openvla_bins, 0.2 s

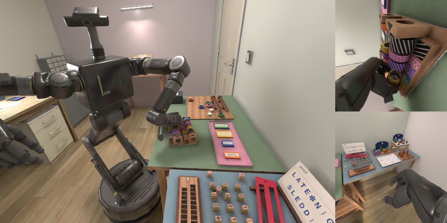R -342 115 397, 44 63 64, 57 35 -74, 21, tips 15 21 125, 15 72 125, 6 43 75, -10 40 66, -21 39 60. L 44 76 939, -1 20 98, -100 8 -2, 24, tips 15 -20 124, 16 -72 126, 6 -45 63, -10 -43 56, -22 -42 51. Base. Camera 547, -6 -88 -46

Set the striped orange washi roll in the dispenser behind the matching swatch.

128 128 128 128 128 128 55 128 128 128 128 128 128 128 128 128 128 128 128 128 128 128 128 131 130 126 128 128 23 128 128 128 128 128 128 128 128 128 128 128 128 128 128 128 128 128 128
